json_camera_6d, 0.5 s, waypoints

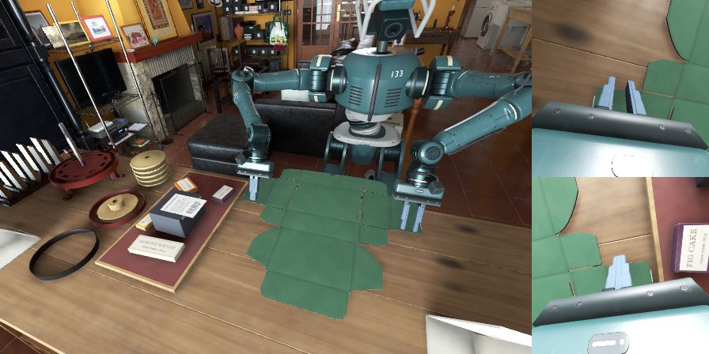R -41 64 875, -8 97 22, -94 -14 30, 0. L 399 136 728, -9 97 23, -94 -16 30, 20. Base. Camera 1450, -6 -80 -59
{"right": {"position": [-0.041, 0.064, 0.875], "rotation": [-0.322, 0.181, -0.929, -0.944, -0.142, 0.299], "gripper": 0.000}, "left": {"position": [0.399, 0.136, 0.728], "rotation": [-0.325, 0.185, -0.927, -0.941, -0.157, 0.299], "gripper": 0.020}, "base": [0.000, 0.000, 0.000]}

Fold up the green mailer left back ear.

{"right": {"position": [0.075, 0.020, 0.894], "rotation": [-0.316, 0.099, -0.944, -0.943, -0.137, 0.302], "gripper": 0.000}, "left": {"position": [0.389, 0.101, 0.685], "rotation": [0.244, 0.449, -0.860, -0.931, -0.139, -0.337], "gripper": 0.061}, "base": [0.000, 0.000, 0.000]}
